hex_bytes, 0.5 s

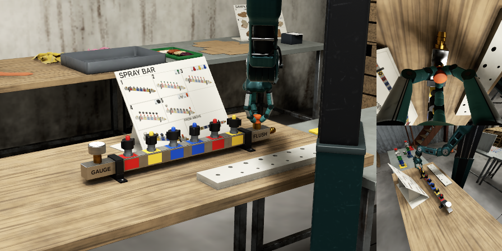R 235 551 1962, 2 100 -8, 20 -8 -98, 13, tips 0 -13 151, 13 8 152, -14 8 152. Base. Camera 647, 0 28 96, 100 0 0

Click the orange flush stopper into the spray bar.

7FF7FE807800800800FFF80068B8E79BA90698364290897C800800800
